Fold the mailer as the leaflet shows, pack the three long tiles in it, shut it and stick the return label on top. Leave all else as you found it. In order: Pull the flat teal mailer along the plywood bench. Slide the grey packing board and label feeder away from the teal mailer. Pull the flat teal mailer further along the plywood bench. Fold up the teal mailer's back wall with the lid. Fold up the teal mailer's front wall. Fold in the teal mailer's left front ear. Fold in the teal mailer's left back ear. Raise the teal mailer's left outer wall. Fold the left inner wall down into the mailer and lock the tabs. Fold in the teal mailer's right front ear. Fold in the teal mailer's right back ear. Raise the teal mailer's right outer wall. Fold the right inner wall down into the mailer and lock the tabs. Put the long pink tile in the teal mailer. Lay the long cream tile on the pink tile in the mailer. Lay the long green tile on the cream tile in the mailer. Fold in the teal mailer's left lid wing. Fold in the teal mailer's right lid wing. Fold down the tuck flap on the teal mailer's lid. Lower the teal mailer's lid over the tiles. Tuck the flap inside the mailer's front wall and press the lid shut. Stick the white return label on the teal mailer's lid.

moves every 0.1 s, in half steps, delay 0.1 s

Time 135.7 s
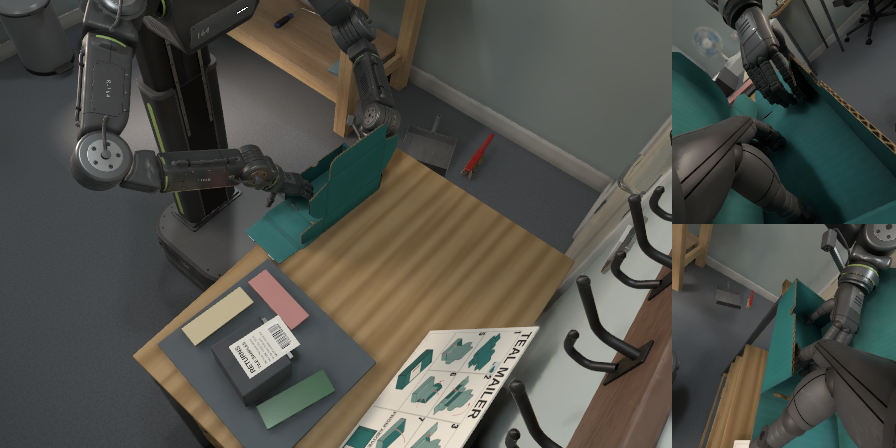C556 R483756439495600499592505539081t512489603i518590604m503589605r490590602l476587586e401683402 L519758453499600499561502579075t512504605i518417606m504417605r489416602l476416588e521707542

R465504449495540482500
R456506456495540479500i500501500
R456506465496536480500i500499500
R468504476497524486500i500498501
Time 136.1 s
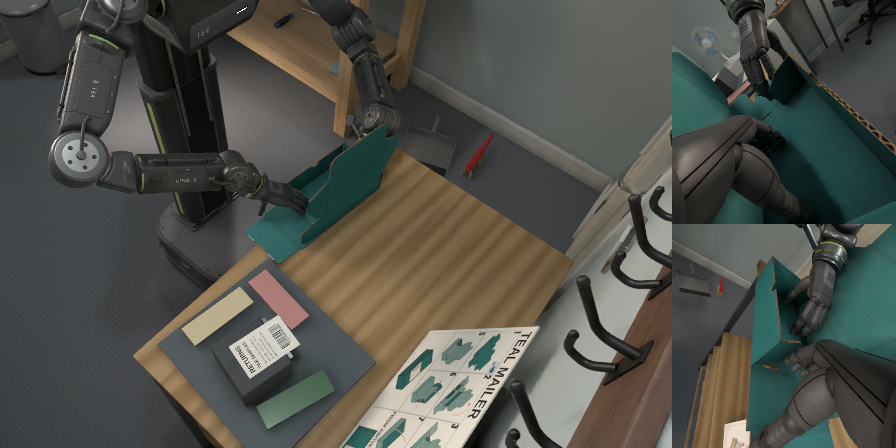C556 R478756431504600497598496519081t512489603i518590604m503589605r490590602l476587586e389684404 L519758453499600499561502579075t512504605i518417606m503417605r489416602l476416588e521707542

hold
Lt503497500
hold
hold
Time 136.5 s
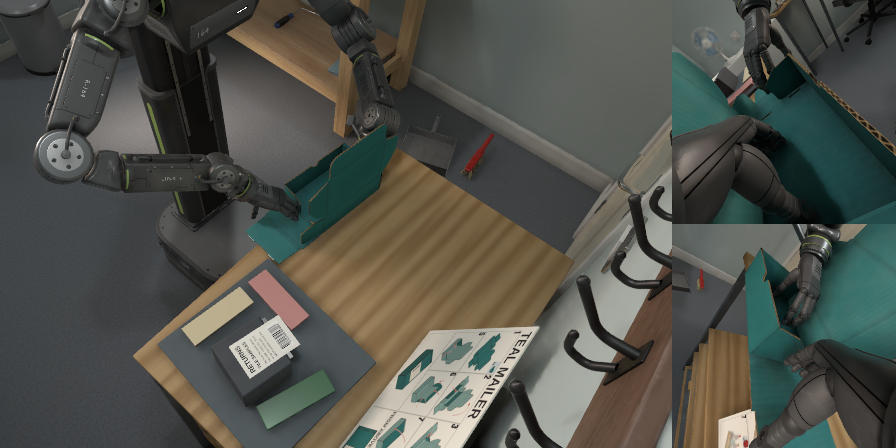C556 R475756430508600496599493514081t512489603i518589604m503589605r490590602l476587586e385685405 L519758453499600499561502579075t512504604i518417606m503417605r489416602l476416588e521707542

Lm497497502
hold
hold
R501502499 Lt503497501
hold
Lt504497501
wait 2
R496498478503488508500 Lt504497501
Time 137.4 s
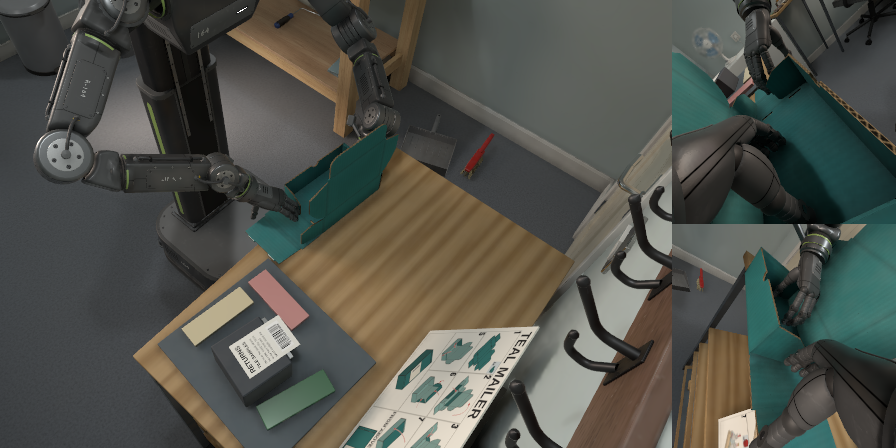C556 R475756430508600496599493514081t512489603i518589604m503589605r490590602l476587586e385685405 L519758453499600498561502579075t512504604i518417605m503417605r489416602l476416588e521707542

R494494454508476515500
R493490434511468521500
R495486422511466524500
R495484420511464524500
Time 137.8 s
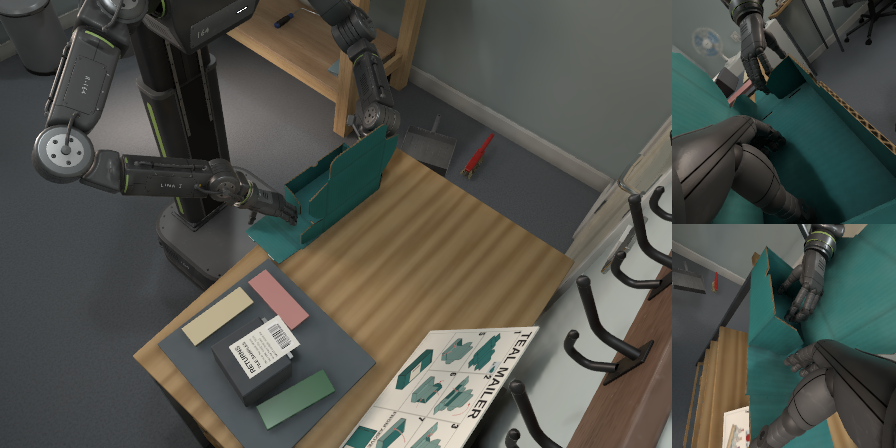C556 R474756423500600499597500525081t512489603i518589604m503589605r490590602l476587586e389676401 L519758453499600498561502579075t512504604i518417605m503417605r489416602l476416588e521707542

R497484418512464522500e543462483
R509484413514464521500
R526486407512466519500
R551490403
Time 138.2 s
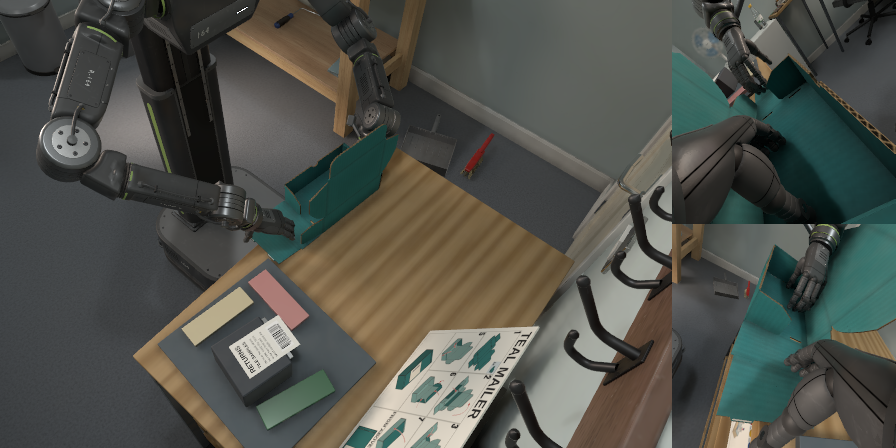C556 R473754410487599504590510543081t512489603i518589604m503589605r490590602l476587586e397672399 L519758453499600498561502579075t512504604i518417605m503417605r489416602l476416588e521707542

R570496409506486505500 Lt504497501m497496501
R577504452
R574508500
R541510544e534504504
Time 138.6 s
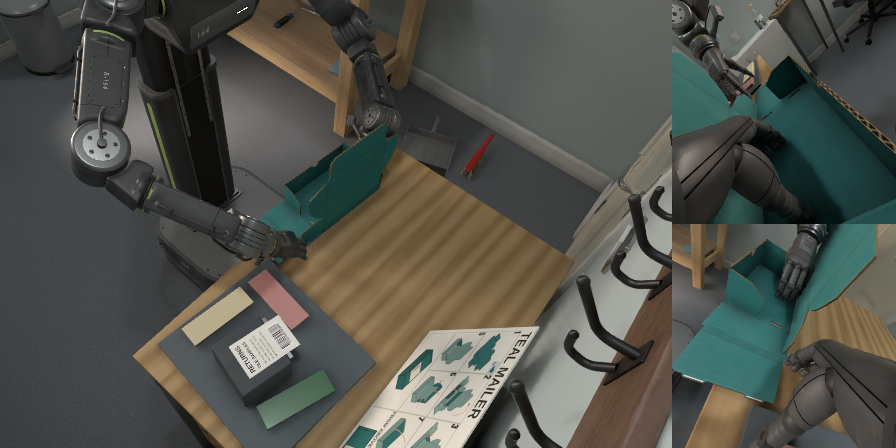C556 R483753398483598506585512551081t512489603i518589604m503589605r490590602l476587586e410676400 L519758453499600498561502579075t513504605i518417605m504417605r489416602l476416588e521707542

R507508566499500499500
R482506579500498494500
R477506584502496491500
R485508590504494487500
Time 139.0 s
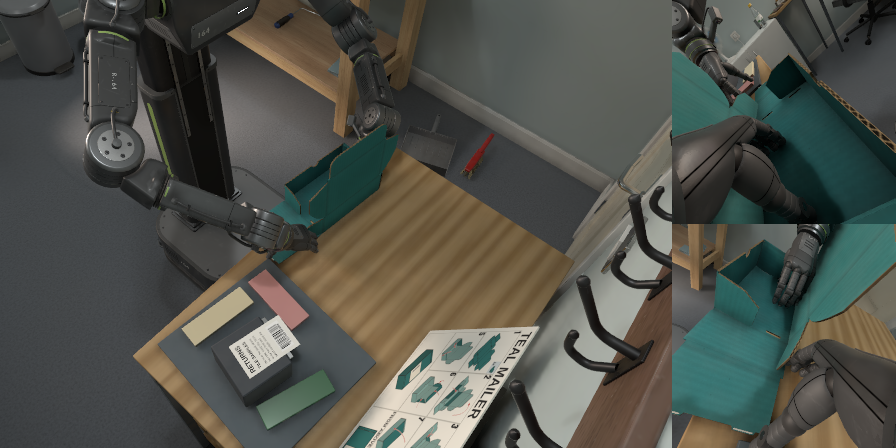C556 R485755408484599506585511551081t512489603i517588605m503589605r490590602l476587586e408675400 L519758453499600499561502579074t513504605i518417605m504417605r489416602l476416588e521707542

R495508594504492484500
R498508593502494486500i501501500
R498506593501496487500
R508508589500500492500e513500501
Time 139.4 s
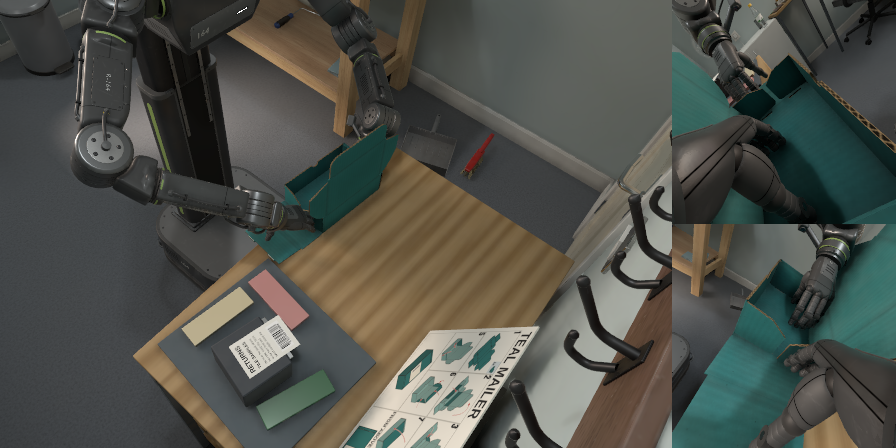C556 R484756422491599506584504554081t512489603i518589604m503589605r490590602l476587586e405676400 L519758453499600499561502579074t513504605i518417605m504417605r489416602l476416588e521707542

R523508581498502493500 Lm496496501
R541508562496504496500 Lt503498500
R552506538494506495500m500501500l500501500
R556502513493506496500i503498501 Lt500497501i500501500m500500501
